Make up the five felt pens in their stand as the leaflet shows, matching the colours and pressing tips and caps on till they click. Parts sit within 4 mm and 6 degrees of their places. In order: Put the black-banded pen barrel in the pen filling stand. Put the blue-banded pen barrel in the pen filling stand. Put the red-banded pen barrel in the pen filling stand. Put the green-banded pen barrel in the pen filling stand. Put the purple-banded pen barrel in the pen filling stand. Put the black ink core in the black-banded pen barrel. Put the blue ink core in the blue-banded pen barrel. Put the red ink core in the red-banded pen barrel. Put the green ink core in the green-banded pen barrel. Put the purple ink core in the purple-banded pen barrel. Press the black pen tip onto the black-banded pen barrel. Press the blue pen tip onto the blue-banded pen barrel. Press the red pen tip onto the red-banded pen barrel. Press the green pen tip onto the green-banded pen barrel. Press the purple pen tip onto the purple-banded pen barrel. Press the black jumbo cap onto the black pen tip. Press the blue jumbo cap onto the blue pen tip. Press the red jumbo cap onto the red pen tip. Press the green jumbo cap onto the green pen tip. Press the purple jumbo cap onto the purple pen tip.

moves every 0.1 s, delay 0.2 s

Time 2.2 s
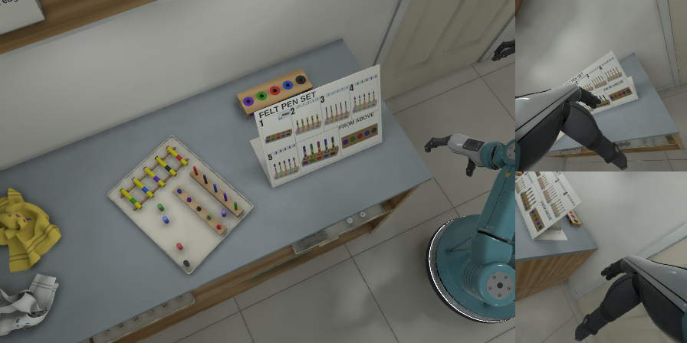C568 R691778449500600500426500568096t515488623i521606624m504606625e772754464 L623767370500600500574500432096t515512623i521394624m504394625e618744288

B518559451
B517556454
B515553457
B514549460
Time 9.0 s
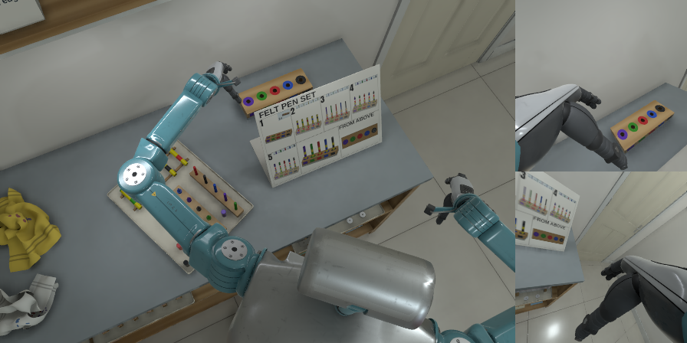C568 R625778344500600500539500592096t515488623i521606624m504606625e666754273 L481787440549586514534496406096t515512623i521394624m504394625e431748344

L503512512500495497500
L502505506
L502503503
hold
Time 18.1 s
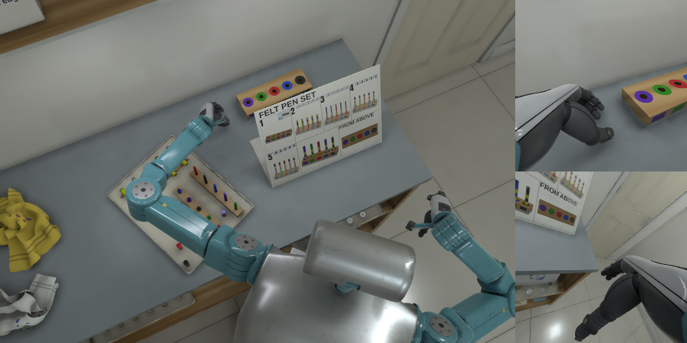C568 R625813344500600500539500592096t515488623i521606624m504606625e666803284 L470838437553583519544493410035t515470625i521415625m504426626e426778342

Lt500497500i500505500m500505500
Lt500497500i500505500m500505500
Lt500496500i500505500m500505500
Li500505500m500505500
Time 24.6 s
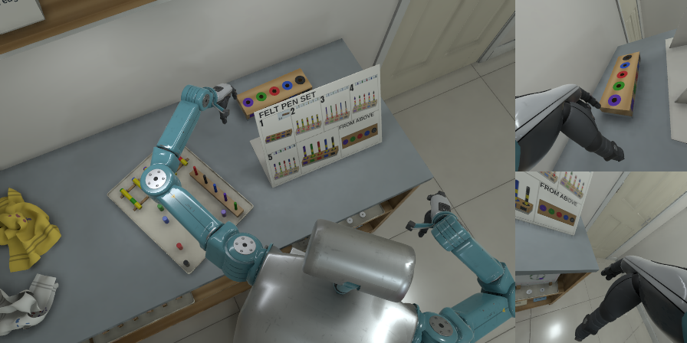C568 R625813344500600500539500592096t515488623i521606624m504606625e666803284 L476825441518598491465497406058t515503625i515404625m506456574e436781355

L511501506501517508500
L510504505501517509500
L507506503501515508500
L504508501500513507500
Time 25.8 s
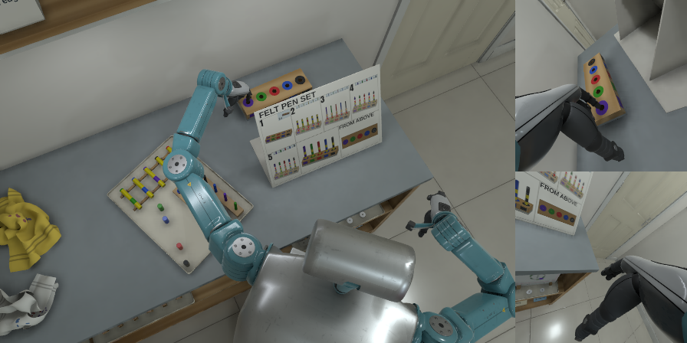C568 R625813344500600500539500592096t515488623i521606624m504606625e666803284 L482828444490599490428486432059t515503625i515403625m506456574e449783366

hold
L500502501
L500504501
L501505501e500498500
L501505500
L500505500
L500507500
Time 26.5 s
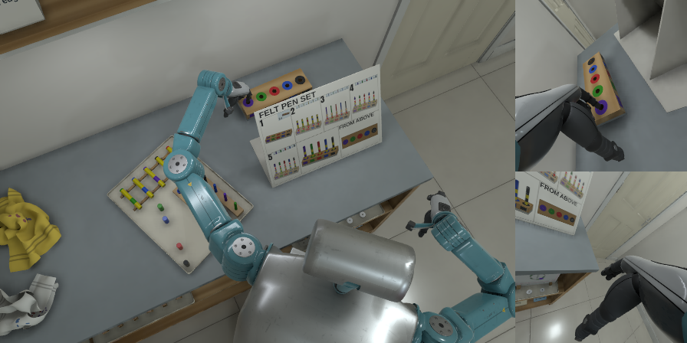C568 R625813344500600500539500592096t515488623i521606624m504606625e666803284 L482830444490599490428486432059t515503625i515403625m506456574e449783366

L500507500
L501506500
L501505500
L500506500i500499500
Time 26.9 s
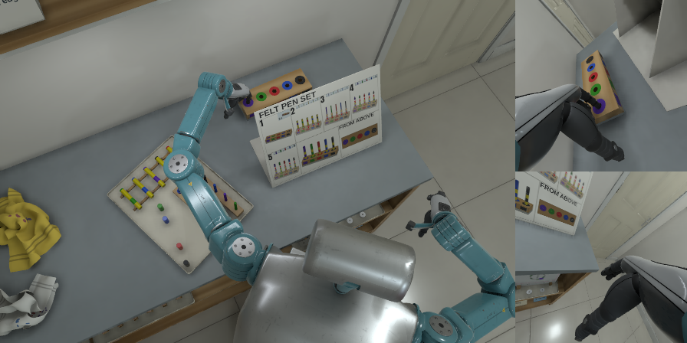C568 R625813344500600500539500592096t515488623i521606624m504606625e666803284 L482832444490599490428486432059t515503625i515404625m506456574e449784366

hold
L500502500
hold
Li500498500
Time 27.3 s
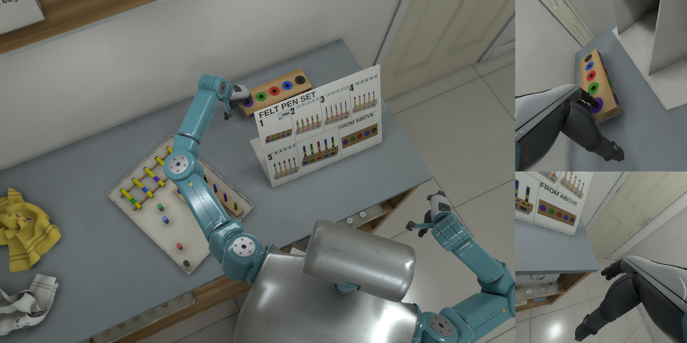C568 R625813344500600500539500592096t515488623i521606624m504606625e666803284 L482834444490599490428486432058t515503625i515404625m506456574e449785366

hold
L499500499
L498500497
L497500496
L497500495
L497500494i500502500
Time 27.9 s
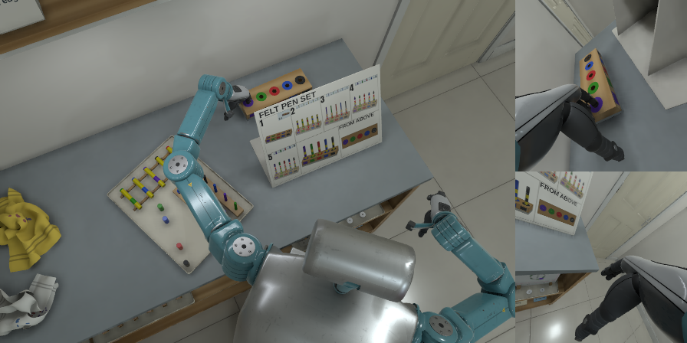C568 R625813344500600500539500592096t515488623i521606624m504606625e666803284 L482834443490599490428486432060t515503625i515401625m506456574e448785365

L496500494i500504501
L496500494i501507502
L495500494i502510503
L495500493i502512503
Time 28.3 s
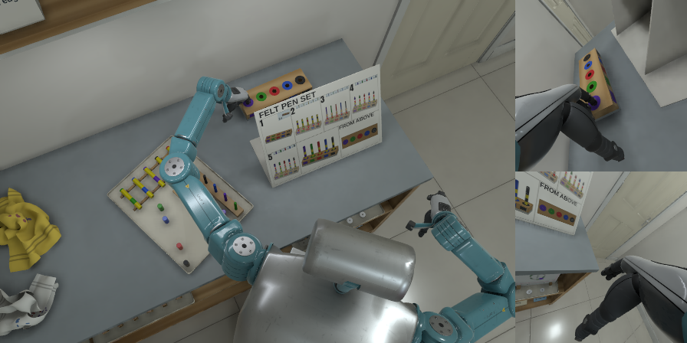C568 R625813344500600500539500592096t515488623i521606624m504606625e666803284 L481834442490599491428486432062t515504625i514396623m506456574e446784364

Li503516504
L496501495i503519504
Li504522505
Li504524505
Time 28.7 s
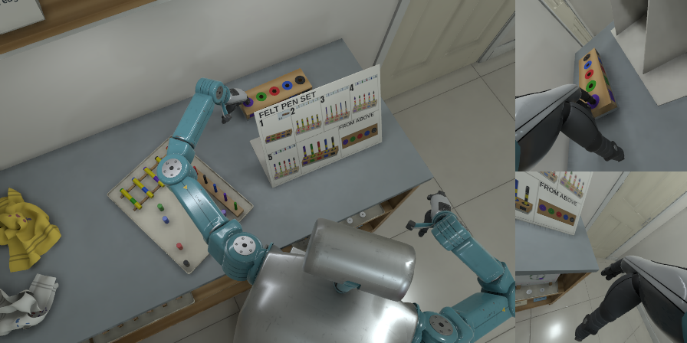C568 R625813344499600500539500592096t515488623i521606624m504606625e666803284 L480834441490599491428486431064t515504625i513392622m506456574e444784363

Li504525505
Li504526505
L495499495497501503500i503527504
L494498494495501505500i503528504
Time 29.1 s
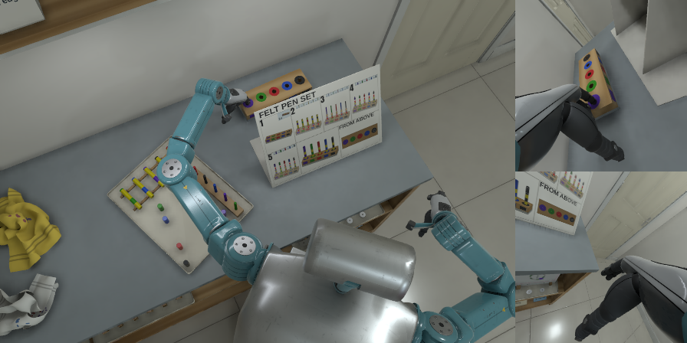C568 R625813344499600500539500592096t515488623i521606624m504606625e666803284 L480834441490599491428487431063t515504625i514395623m506456574e444784363

L493498493494501506500i502529503
L491498493494501507500i502530503
L490499493494500506500i502531503
L489500492496500504500i501532503
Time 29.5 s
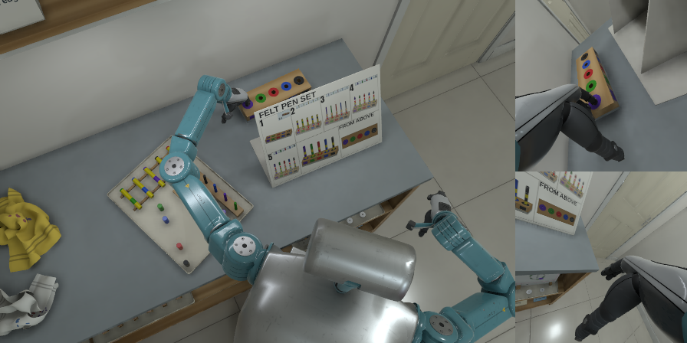C568 R625813344499600500539500592096t515488623i521606624m504606625e666803284 L480833440486598486429480433062t515504625i516396624m506456574e447784364

L488501491i501534503
L487501491i500535502
L487501491i500536502
L488501492i500536502
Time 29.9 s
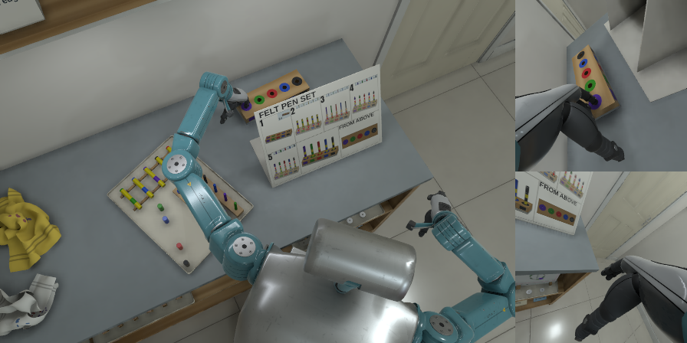C568 R625813344499600500539500592096t515488623i521606624m504606625e666803284 L479832438482597482429475434062t515504625i517397624m506456574e447783365

L489501494i500537501
hold
Li501535500
Li501534500
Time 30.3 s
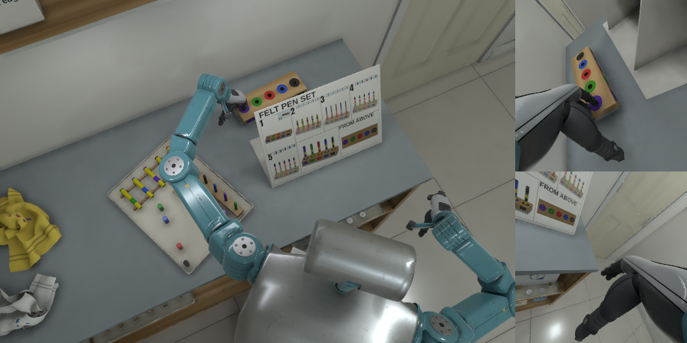C568 R625813344499600500539500592096t515488623i521606624m504606625e666803284 L478832437482597482429474434060t515504625i516401625m506456574e446783364

L491501496499499502500
hold
Li501528499
hold
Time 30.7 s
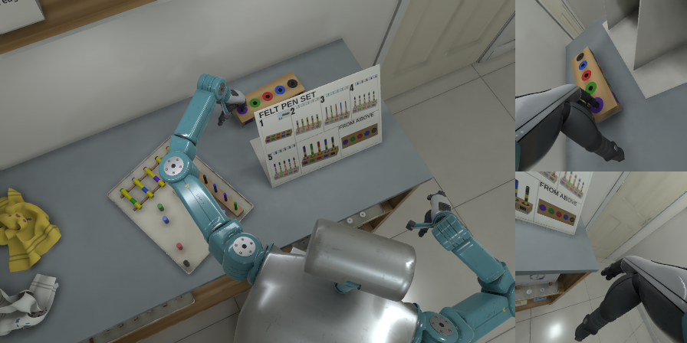C568 R625813344499600500539500592096t515488623i521606624m504606625e666803284 L477833437481597482429474434057t515504625i516407626m506456574e446783364

Li500524499
Li500522500
L492500496i500521500
L489500494i500519500
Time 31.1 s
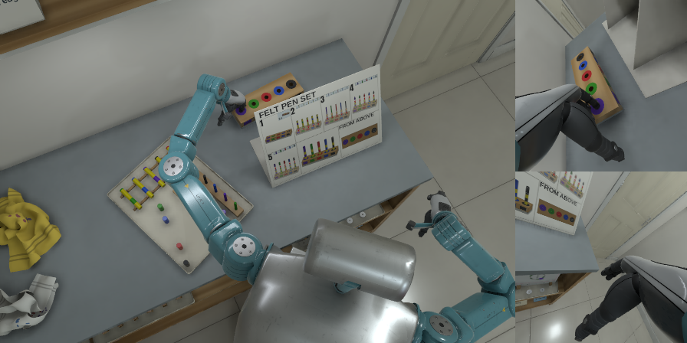C568 R625813344499600500539500592096t515488623i521606624m504606625e666803284 L477833437481596482429474434056t515504625i516410626m506456574e446783364

L485500491i500519500
L480501487i500519500
L476501483
L472501481
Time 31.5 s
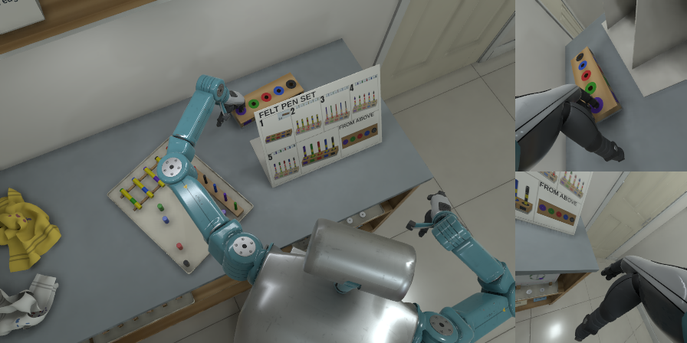C568 R625813344499600500539500592096t515488623i521606624m504606625e666803284 L476833436481597482429474434058t515504625i515405626m506456574e444783363

L470501480
L469501480i500534504
L470501480i500535503
L470501481i501537503
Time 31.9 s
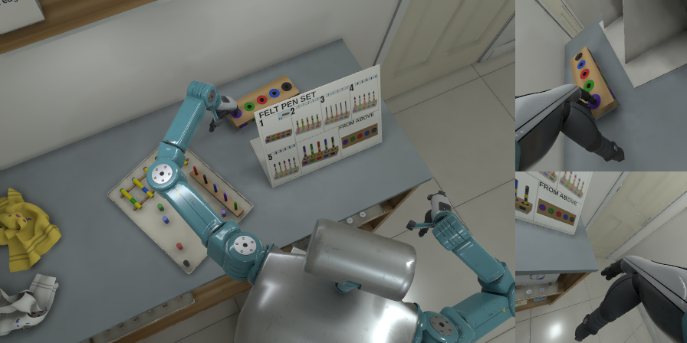C568 R625813344499600500539500592096t515488623i521606624m504606625e666803284 L469832430481597483429475434063t515504625i515395623m506456574e437781357

L469502481i501540503
L468501481i501541503
L468501481i501543502
L467502482
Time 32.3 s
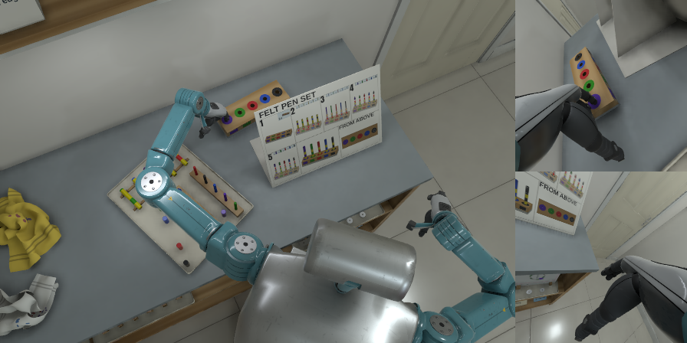C568 R625813344499600500539500592096t515488623i521606624m504606625e666803284 L461832424482597483429475434063t515504625i515395623m506456574e431779350

L467502482i501543501
L467502482
L467501482
L468501483
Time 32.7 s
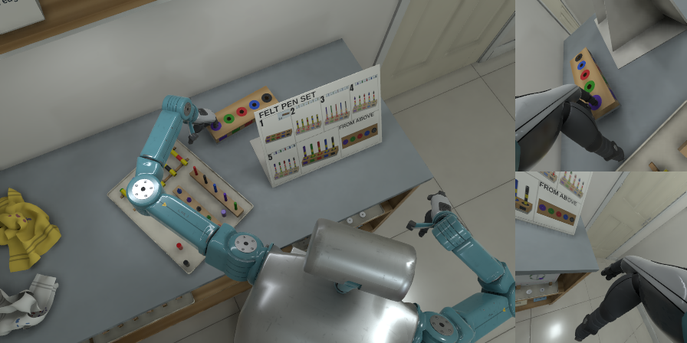C568 R625813344499600500539500592096t515488623i521606624m504606625e666803284 L453832418482597483429475435061t515504625i515398624m506456574e427776344

L470502484
L476502487
L481501490
hold
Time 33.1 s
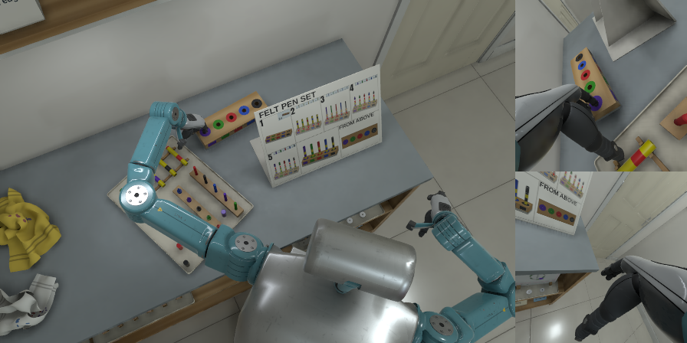C568 R625813344499600500539500592096t515488623i521606624m504606625e666803284 L444832414482597483429475435060t515504625i515401625m506456574e423773338

hold
L492501496
L494501498i501531499
L496501499i502528499
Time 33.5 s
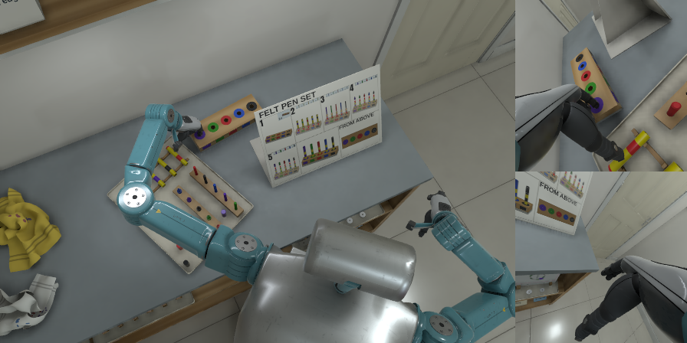C568 R625813344499600500539500592096t515488623i521606624m504606625e666803284 L442833412481597482429474434056t515504625i515408626m506456574e423772337

L497500499i502524499
Li501521499
Li501518499
L495500497i501516499
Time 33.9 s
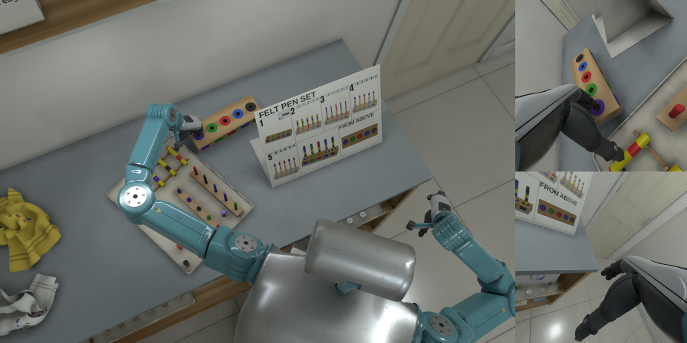C568 R625813344499600500539500592096t515488623i521606624m504606625e666803284 L443833413481596482429474434054t515504625i515414627m506456574e423773338

Li501514499
Li501512500
Li501510500
Li501508500
Li500507500
Li500506500
L498499499i500505500
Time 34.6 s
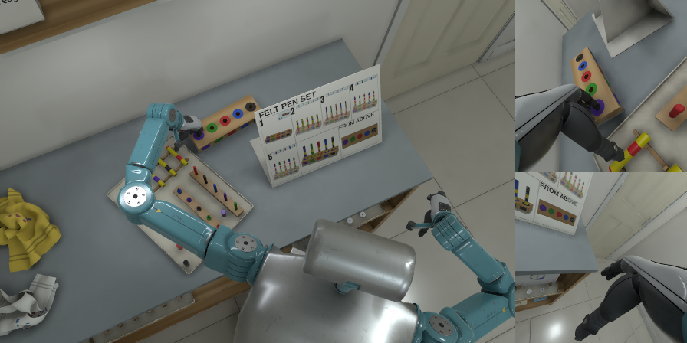C568 R625813344500600500539500592096t515488623i521606624m504606625e666803284 L442833413480596482430473434055t515504625i515412627m506456574e423773338

L499497500i500504500
L499494500i500502501
L500492500i500501501
L499489500i500500501
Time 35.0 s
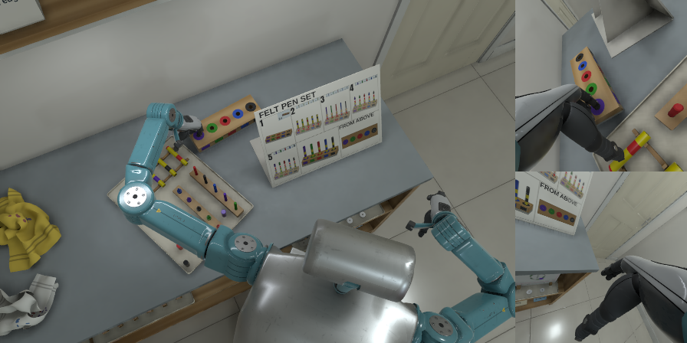C568 R625813344500600500539500592096t515488623i521606624m504606625e666803284 L442832413480596481430473434055t515504625i515410626m506456574e423773338

L498487499t500499500i500497499
L496487498502500500500t500493500i500493499
L493489495504500501500t500489500
L486486490507500501500t500490500i500495499
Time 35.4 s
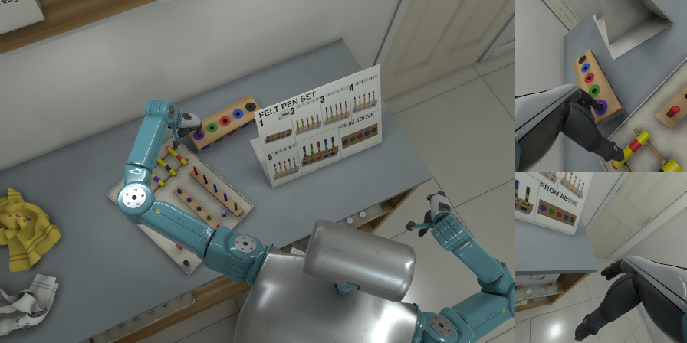C568 R625813344500600500539500592096t515488623i521606624m504606625e666803284 L442828412480596481430473434056t515504625i515410627m506456574e423772337

L479484484512499502500t500491499i500498499e487484465
L473486476516499502500t500491500
L471493469518499503500t500490500
L473506466518499503500t500490500i500499500
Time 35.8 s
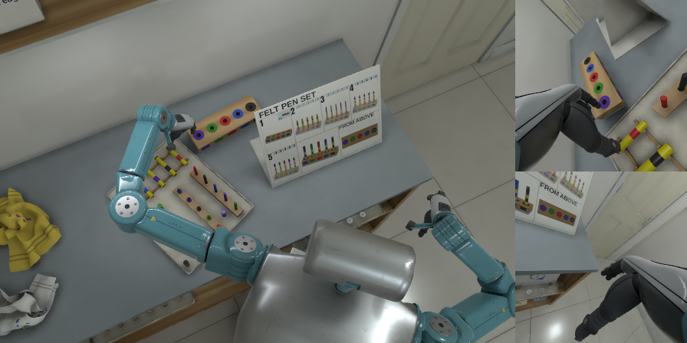C568 R625813344500600500539500592096t515488623i521606624m504606625e666803284 L436822409478597492431478431048t515492625i515403626m506456574e419767328

L477518468518500502500t500491500
L485526476516500502500t500492500
L492528485513499502500t500492500
L497522493509500502500t500501499i500505501
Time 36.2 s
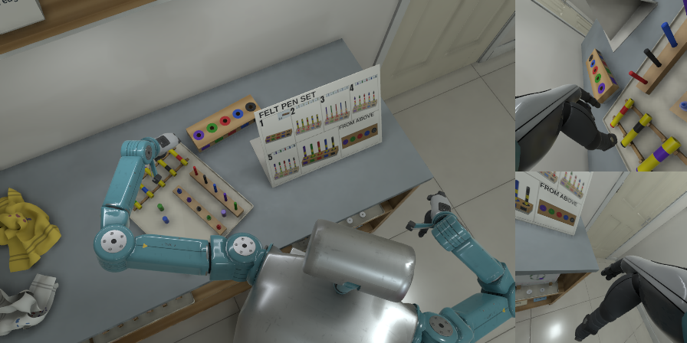C568 R625813344499600500539500592096t515488623i521606624m504606625e666803284 L425824396474595517432495427037t515481625i515401625m506456574e416760303

L499513497505500501500t501491497i500518501m500500498
L499506499t500499500i500505500m499500500
L500503500t500501500i500505499m500500501
L500501500500500500500t500503501i500505499m500500501
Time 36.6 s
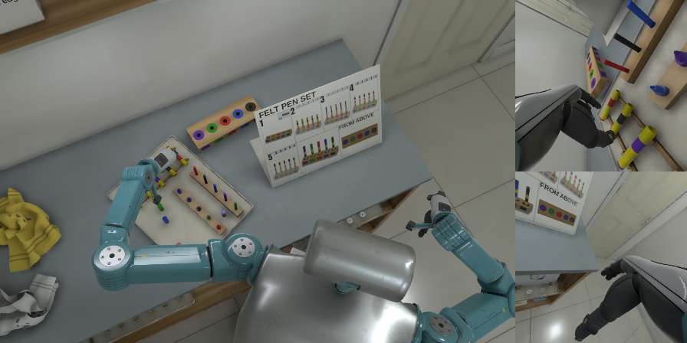C568 R625813344500600500539500592096t515488623i521606624m504606625e666804284 L422833393471591531433504426029t515476624i515407626m506456574e416762295

L500500500t500501501i500510500
Li500512500
Lt500498500i500512500
Lt500497500i500512500
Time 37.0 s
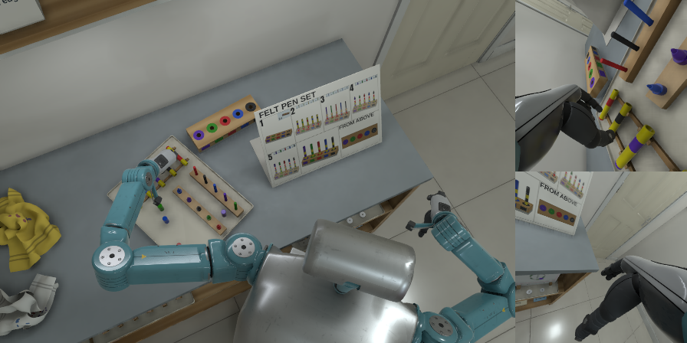C568 R625813344500600500539500592096t515488623i521606624m504606625e666803284 L422834392471591531433504426024t515475624i515417625m506456574e416763295

Lt500495499i500505499
Lt502481495i502516496m500500497
Lt500499500i500504500m500499500
Lt501495499i501508499m500500499
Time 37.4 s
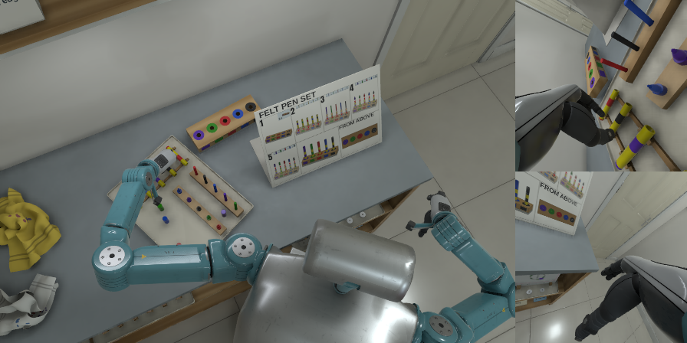C568 R625813344500600500539500592096t515488623i521606624m504606625e666803285 L422833392471591531433504426014t515473624i515430626m506457574e416763295

L501502500t499510502i499494502m500500501
L502509501i499498501m500500501
L503515502
L502516502m500500501
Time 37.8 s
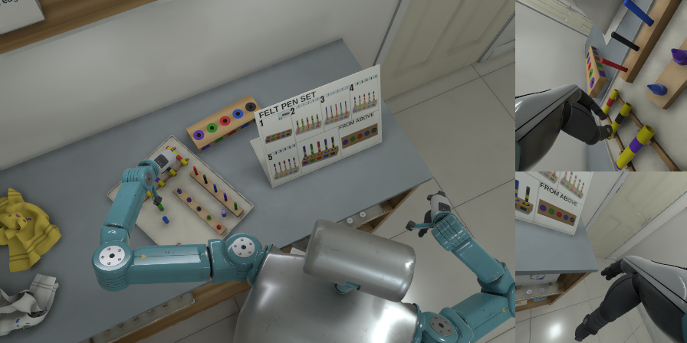C568 R625813344500600500539500592096t515488623i521606624m504606625e666803285 L422834392471591531433504426005t516466623i516437624m506456573e416763296

L501513501
L500508500
L500504500
hold
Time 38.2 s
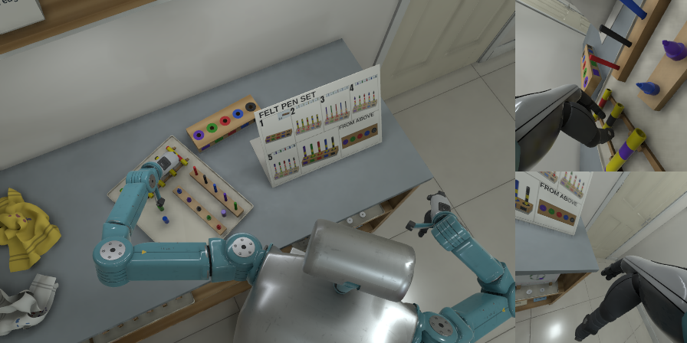C568 R625813344500600500539500592096t515488623i521606624m504606625e666804285 L423840393471591531433504426012t515472624i515434626m506456574e416764299

L500501500500501500500
L500500500i500502500
Lt500496501i500506500
hold
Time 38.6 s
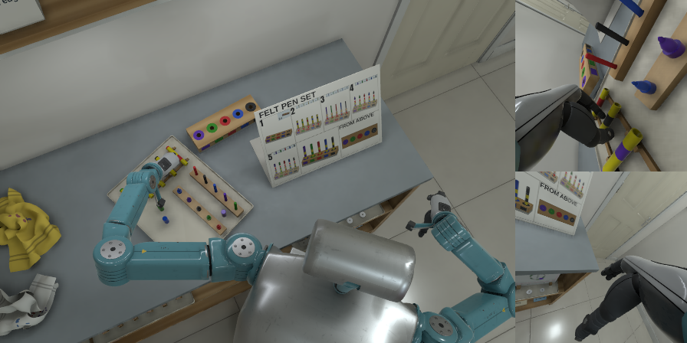C568 R625813344500600500539500592096t515488623i521606624m504606625e666803284 L423841393471591531432504426012t515472624i515434626m506456574e416764299

Lt500495500i500506500
Lt500494500i501506500
Lt500494500i501506500
Lt500498499i500503499
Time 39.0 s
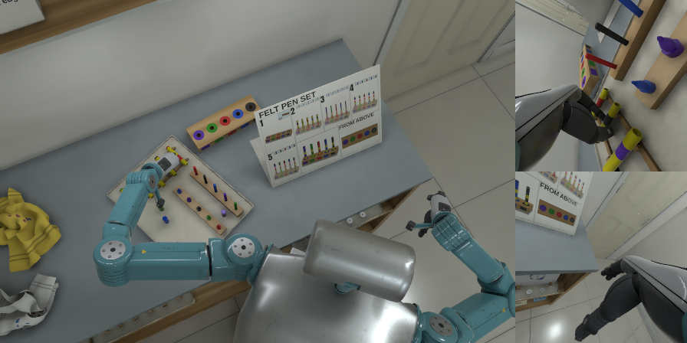C568 R625813344500600500539500592096t515488623i521606624m504606625e666803284 L423841393471591531432504427006t515469625i515439626m506456574e416765299

Lt501495498i501507497m500500499
Lt501491497i502511496m500500497
L500496500t501490497i502510497
L500490500500499499500t501489497m500500497
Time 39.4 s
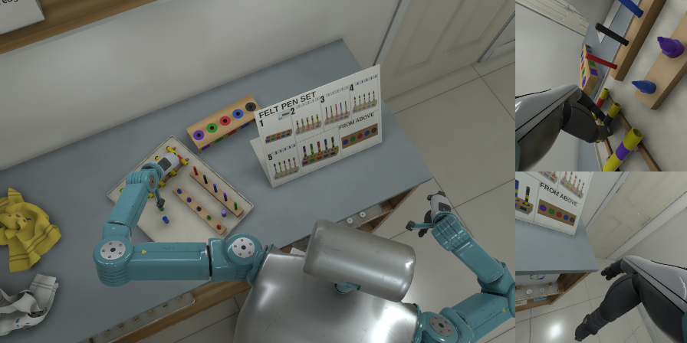C568 R625813344500600500539500592096t515488623i521606624m504606625e666803284 L423841393471591531432504427004t515468625i516441626m506456574e416765299

L502482502498498496500m500500497
L504474505496498491500t501490497m500500497
L510470511494497487500
L516469516492496485500m500500497
